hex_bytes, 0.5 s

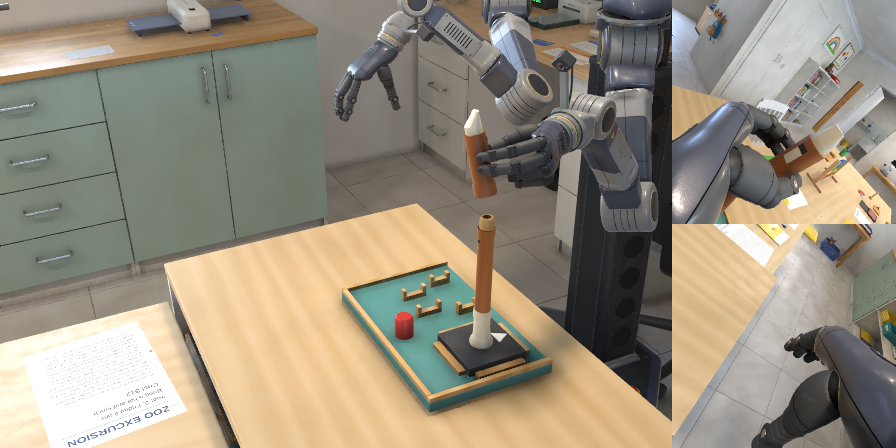R 41 574 1582, 0 100 0, -93 0 -37, 96, tips 15 -12 123, 21 106 124, 4 106 125, -13 107 122, -28 104 102. L 183 456 1033, -97 15 -17, -15 14 98, 25, tips 15 -26 124, 24 -67 125, 6 -67 125, -10 -43 55, -22 -42 50. Base. Camera 1585, -3 47 88, 100 5 0

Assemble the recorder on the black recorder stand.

8008008008008008000008008008008008008008008008008008008008008008007446B57EB99B99164BE3B800800800800800800800800800800800800800800800800800800
